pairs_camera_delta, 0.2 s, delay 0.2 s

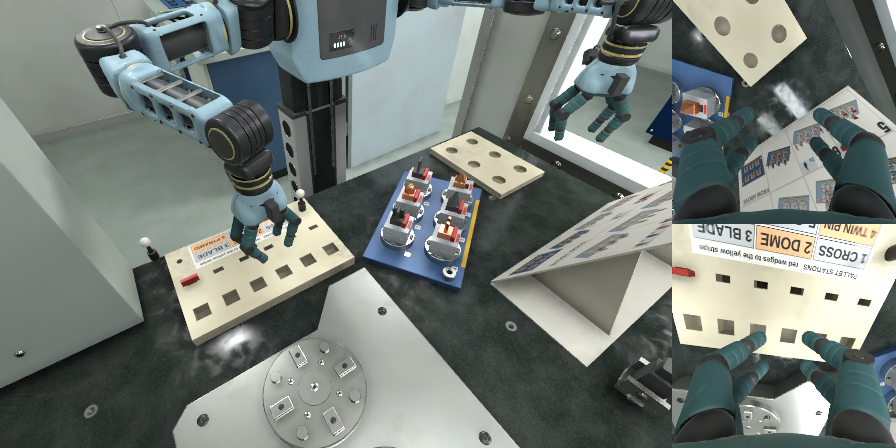R -120 34 593, 3 70 71, 75 -49 45, 36, tips 18 -26 131, 19 26 131, -19 26 131, -19 -26 131. L 484 -188 659, 3 70 71, 99 6 -10, 60, tips 19 38 131, 19 -38 131, -19 -38 131, -19 38 131. Base. Camera 548, -2 -70 -71

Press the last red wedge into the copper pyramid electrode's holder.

R: position x=-132 y=+52 z=+0 rotation rx=+0.2 ry=+5.4 rz=+6.4 grip=+1 thumb thumb_x=+0 thumb_y=+0 thumb_z=+0 index index_x=+0 index_y=+0 index_z=+0 middle middle_x=+0 middle_y=+0 middle_z=+0 ring ring_x=+0 ring_y=+0 ring_z=-1 | L: position x=+0 y=+0 z=+0 grip=-1 thumb thumb_x=+0 thumb_y=+0 thumb_z=+0 index index_x=+0 index_y=+0 index_z=+0 middle middle_x=+0 middle_y=-1 middle_z=+0 ring ring_x=+0 ring_y=+0 ring_z=+0 | base forward=+0 left=+0 turn_left=+0.0
